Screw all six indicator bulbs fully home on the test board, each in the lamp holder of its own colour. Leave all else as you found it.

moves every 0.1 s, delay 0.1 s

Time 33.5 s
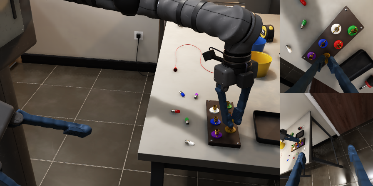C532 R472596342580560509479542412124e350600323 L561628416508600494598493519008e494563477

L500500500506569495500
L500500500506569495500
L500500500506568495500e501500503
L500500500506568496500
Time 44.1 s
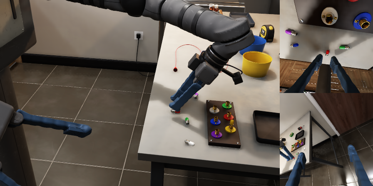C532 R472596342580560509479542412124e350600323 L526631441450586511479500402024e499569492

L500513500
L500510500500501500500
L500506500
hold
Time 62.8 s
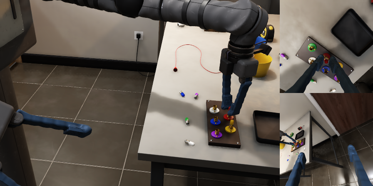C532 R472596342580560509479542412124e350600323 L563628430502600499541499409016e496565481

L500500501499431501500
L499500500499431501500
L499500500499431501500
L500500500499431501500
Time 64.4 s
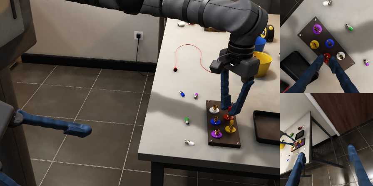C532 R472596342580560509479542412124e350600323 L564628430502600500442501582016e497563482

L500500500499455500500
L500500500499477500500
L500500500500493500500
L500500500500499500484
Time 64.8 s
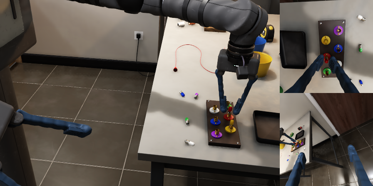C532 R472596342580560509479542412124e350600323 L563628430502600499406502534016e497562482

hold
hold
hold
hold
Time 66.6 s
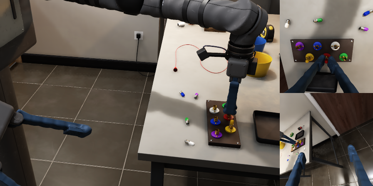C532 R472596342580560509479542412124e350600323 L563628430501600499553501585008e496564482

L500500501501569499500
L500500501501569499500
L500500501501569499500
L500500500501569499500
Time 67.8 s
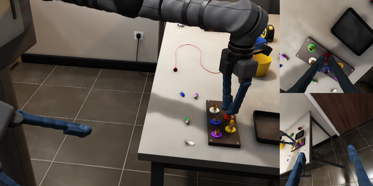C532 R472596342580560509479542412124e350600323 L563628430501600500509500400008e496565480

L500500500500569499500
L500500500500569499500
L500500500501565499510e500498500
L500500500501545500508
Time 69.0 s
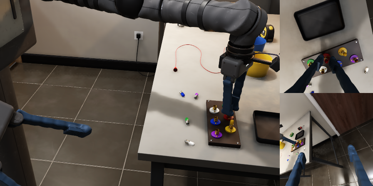C532 R472596342580560509479542412124e350600323 L564628430502600499451500413016e496566481

L500500500499431501500
L500500500499431501500e501497501
L500500499499431500500e501496502
L500500500499431500500
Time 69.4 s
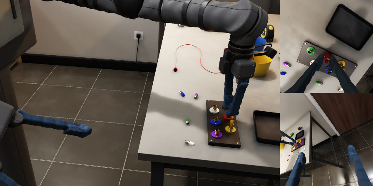C532 R472596342580560509479542412124e350600323 L563628430501600499522499402016e496566481

L500500500499431501500
L500500501499431501500
L500500500499432501500
L500500500499432501500
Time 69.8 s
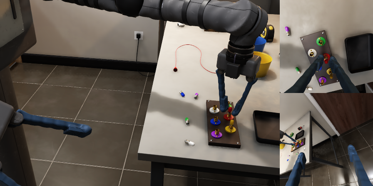C532 R472596342580560509479542412124e350600323 L564628430501600499592498460016e496565481

L499500500499432501500
L499500500499431501500
L500500500499431500500
L500500500499431500500e501496503
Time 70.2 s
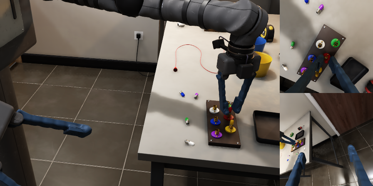C532 R472596342580560509479542412124e350600323 L563628430501600499592499540016e496565481

L500500500499431501500
L500500501499431501500
L500500500498432501500
L500500500499432500500
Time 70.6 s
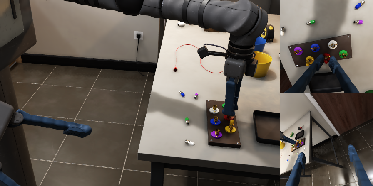C532 R472596342580560509479542412124e350600323 L563628430501600499541500591016e496564481

L500500500499432501500
L500500500499431501500
L500499500499431501500
L500499500499431500500e502496503
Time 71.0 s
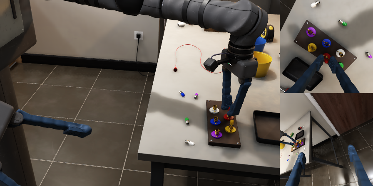C532 R472596342580560509479542412124e350600323 L563628430501600499461501592016e496563481

L500500500499435500500e502496504
L500500500499455500500
L500501500499477500500
L500500500
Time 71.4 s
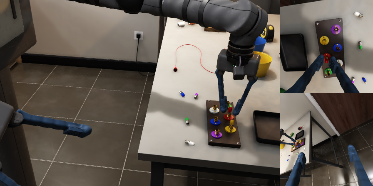C532 R472596342580560509479542412124e350600323 L563628430502600499407502536016e497562482

L500500500500499500484
hold
hold
hold
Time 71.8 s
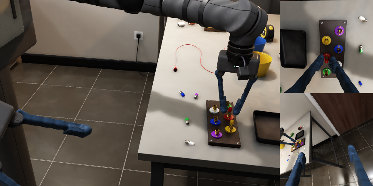C532 R472596342580560509479542412124e350600323 L563628430502600499406502534009e497562482

hold
hold
L500500500500523500500
L500500500501546500500
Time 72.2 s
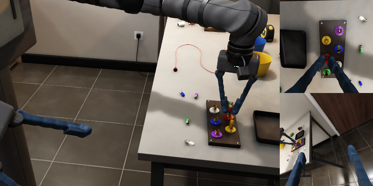C532 R472596342580560509479542412124e350600323 L563628430502600499406502535008e497562482

L500500500501564500500
L500500500501567500500
L500500500501568499500
L500500500501568499500
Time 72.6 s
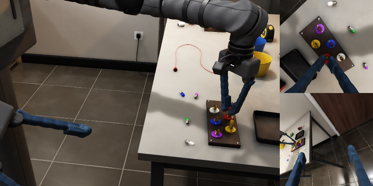C532 R472596342580560509479542412124e350600323 L563628430501600499462502593008e496564482

L500500500502569499500
L500500500502569499500
L500500500501569499500e500499500
L500500501501569499500e501499502
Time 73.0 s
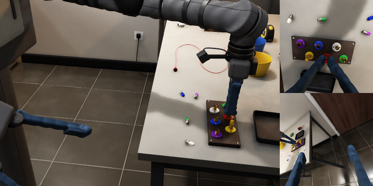C532 R472596342580560509479542412124e350600323 L563628430502600499544500590008e496564481

L500500501501569499500
L500500501502569499500
L500500501501568499500
L500500501501568499500
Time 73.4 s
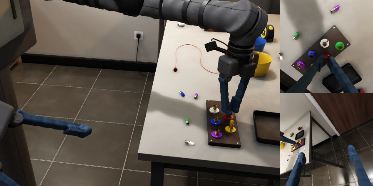C532 R472596342580560509479542412124e350600323 L563628430501600499596499528008e496565481

L500500501501568499500
L500500501502569499500
L501500501502569499500
L501500501501569499500
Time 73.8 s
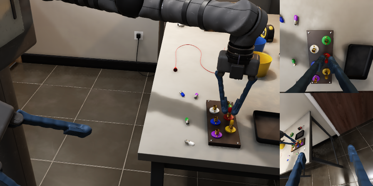C532 R472596342580560509479542412124e350600323 L563628430501600499585499448008e496565481

L501500501501569499500e501499502
L501500501501568499500
L501500501501568499500
L501500501501568499500
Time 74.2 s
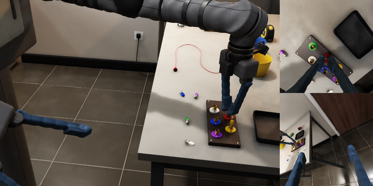C532 R472596342580560509479542412124e350600323 L563629430501600499529499404008e496565481

L501500500501569499500
L501500500501569499500
L501500500501569499500
L501500500500565499510
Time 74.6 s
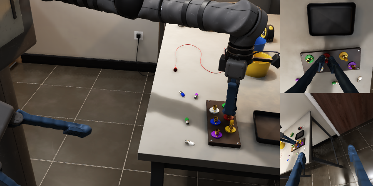C532 R472596342580560509479542412124e350600323 L563629430501600500449500414008e496566481

L501500500500545500508
L501500500500523500500
hold
hold
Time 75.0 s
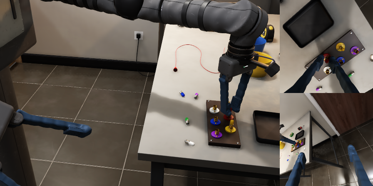C532 R472596342580560509479542412124e350600323 L564629430501600499414501449016e496566480

hold
L500500500500496500500
L500500500500477500500
L500500500499455500500e501497503
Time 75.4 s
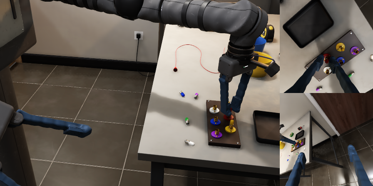C532 R472596342580560509479542412124e350600323 L564629430501600499417501444016e496567480

L500500499499438500500
L500499500499433501500
L499499500499432501500
L500499500499431501500
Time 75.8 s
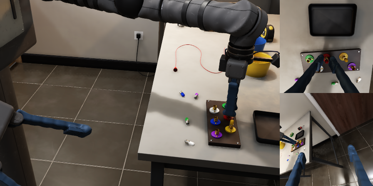C532 R472596342580560509479542412124e350600323 L564628430501600499480500402016e496565480

L500500500499431500500
L500500500499431500500
L500500500499432500500
L500500500499431501500e501496502
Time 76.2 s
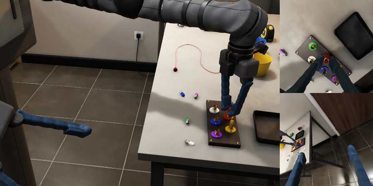C532 R472596342580560509479542412124e350600323 L564628430502600499559498419016e496566481

L500501500499431501500
L500500501499431501500
L499500500499432501500
L500500500499432501500
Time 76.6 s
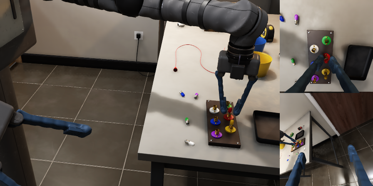C532 R472596342580560509479542412124e350600323 L564628430502600499598498479016e496565481

L500500500499431501500
L500500500499431500500
L500500501499431500500
L500501501499432501500e502497504
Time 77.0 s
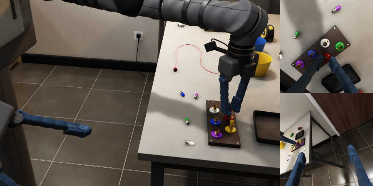C532 R472596342580560509479542412124e350600323 L564628430502600499575499566016e496565481

L500500500499431501500
L500500500499431501500
L499499499499431501500
L500500500499432500500
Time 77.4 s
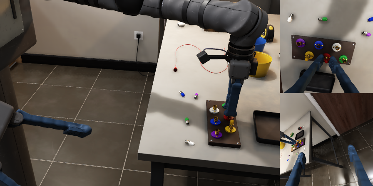C532 R472596342580560509479542412124e350600323 L563629430501600500501500600016e496563481

L500500500499432500500
L500500500499431500500
L500500500498431501500
L500500500498435501500e501496503
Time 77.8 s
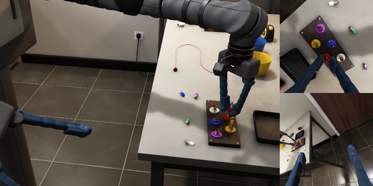C532 R472596342580560509479542412124e350600323 L563629430501600499427501568016e496563481

L500500500499455500500
L500500500500477500500
L500500500500493500500
L500500500500499500484
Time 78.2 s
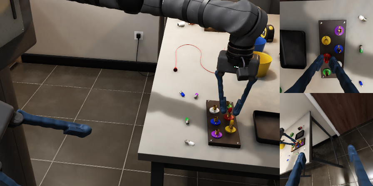C532 R472596342580560509479542412124e350600323 L563629430501600499406502534016e497562482

hold
hold
L500500500
hold
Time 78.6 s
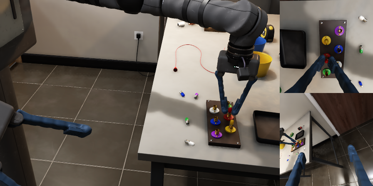C532 R472596342580560509479542412124e350600323 L563629430502600499406502534008e497562482

hold
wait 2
L500500500500523500500
L500500500501546500500
L500500500501563500500
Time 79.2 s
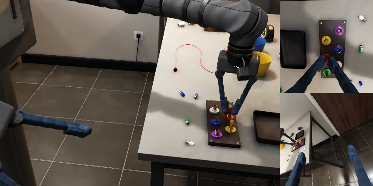C532 R472596342580560509479542412124e350600323 L563629430502600499408502539008e497563482

L500500500501567499500
L500500500501568499500
L500500500501569499500
L500500500501569500500
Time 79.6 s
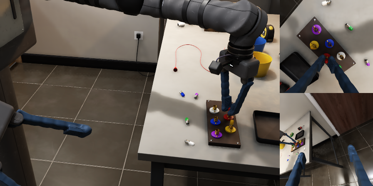C532 R472596342580560509479542412124e350600323 L563629430502600499462502593008e497564482

L500500500501569500500
L500500500501569499500e500499499
L500500501501569499500e501499502
L500500501501568499500
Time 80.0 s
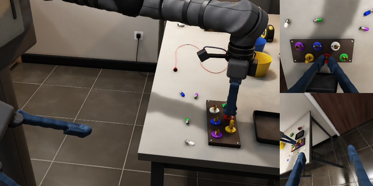C532 R472596342580560509479542412124e350600323 L563629430501600499544501590008e496564481

L500500501502568499500
L500500501502569499500
L500500501501569499500
L500499501501569499500
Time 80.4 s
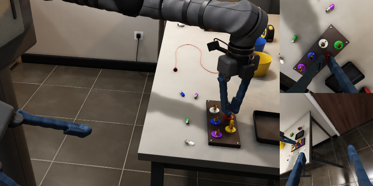C532 R472596342580560509479542412124e350600323 L563629430501600499596499528008e496565481

L500499501501568499500
L501499501501569499500
L501499501501569499500
L501499501501569499500e501500503
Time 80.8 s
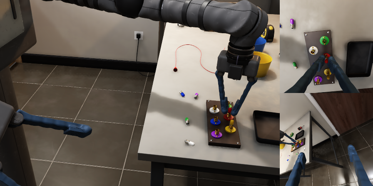C532 R472596342580560509479542412124e350600323 L563629430501600499586499448008e496565481

L501499501501568499500e502500504
L501499501501568499500e501500503
L500499500501569499500e501501502
L500499500501569499500
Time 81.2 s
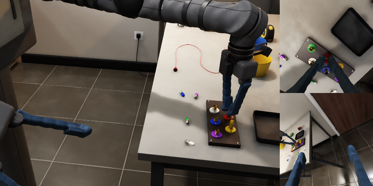C532 R472596342580560509479542412124e350600323 L564629430501600499520499402008e496565481

L500500500501569499500
L500500500501569500500
L500500501501566500511
L500500501501546500500
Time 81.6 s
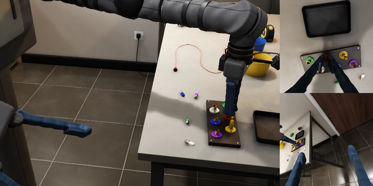C532 R472596342580560509479542412124e350600323 L563629430502600499441500419008e496566481

L500500500500524500500
L500500500
hold
hold
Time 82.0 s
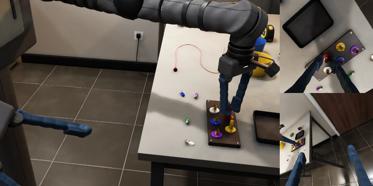C532 R472596342580560509479542412124e350600323 L563629430501600499414501450020e496566480

L499493502500495500504
L497486505500488500500
L494482510498476500500e510502532
L491484515496466502500
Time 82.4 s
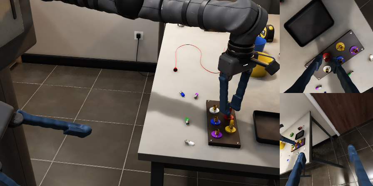C532 R472596342580560509479542412124e350600323 L563627431501600499416501445024e496566482

L489489519493456504500
L487492521490450506500
L487495522489447508500
L486498523489447510500
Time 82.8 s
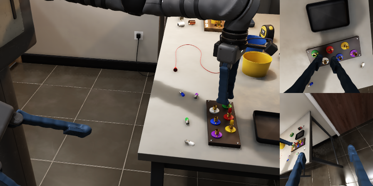C532 R472596342580560509479542412124e350600323 L559622437500600491458492410024e501571504

L486501522489447513500
L486502522489448515500e497507553
L486504522489448517500
L486504523489449518500
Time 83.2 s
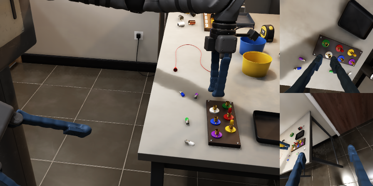C532 R472596342580560509479542412124e350600323 L555622445496597477521478405024e501574523

L486506523489450521500
L486507523489451522500
L486509522490453524500
L486511521491457524500
